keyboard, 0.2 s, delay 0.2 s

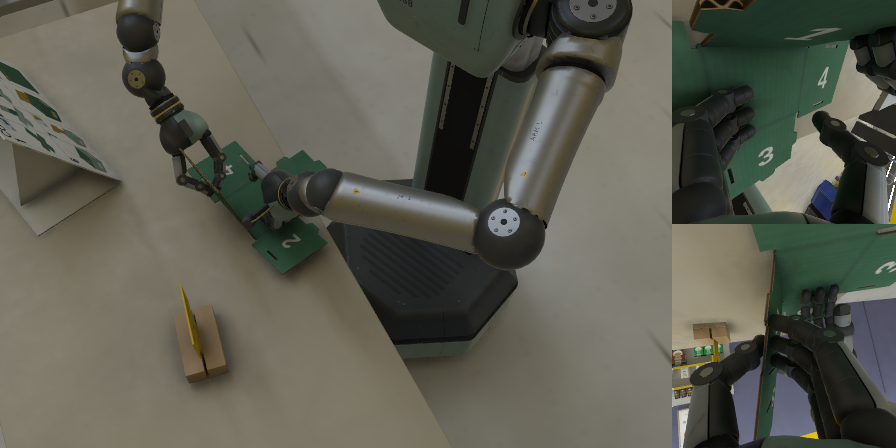R -219 1109 784, 54 61 -58, 77 -10 63, 0, tips 0 -24 143, 23 -6 143, 0 -8 143, -23 -10 142. L -135 1156 789, -41 76 51, -47 -66 59, 60, tips 0 39 145, 23 -38 146, 0 -38 147, -23 -38 146. Camera 1198, 0 85 53, 100 0 0

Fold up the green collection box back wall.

R> f1 L> a1 r23 s2 z10 index 0 2 1 middle 0 3 0 ring 0 3 0
